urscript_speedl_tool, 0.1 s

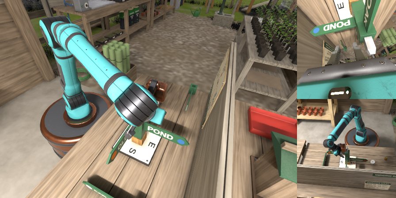R 40 435 380, 25 80 55, -91 0 42, 40. Camera 712, 3 68 74, 100 -5 0

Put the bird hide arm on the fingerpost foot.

speedl(in_tool([-0.136, -0.083, 0.178, 0.00, -0.06, 0.00]), a=5)
rq_move(163)
